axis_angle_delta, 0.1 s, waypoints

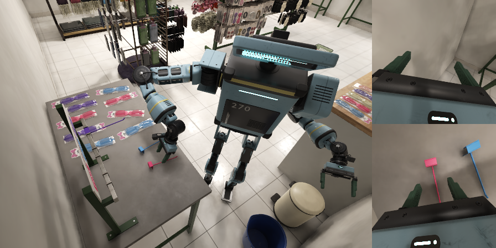R 363 -383 80, 29 -29 -91, -69 -72 1, 65. L 277 482 142, 96 -2 -28, -8 -98 -19, 110. Base. Camera 896 -108 996, -65 -18 -74, -33 94 5

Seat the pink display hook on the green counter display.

right position: 1.3 -1.3 -3.9; gripper: 3.3
left position: 0.1 -0.1 0.1; rotation: -0.15 -0.61 -0.78 0.2
base: 0.0 0.0 0.0
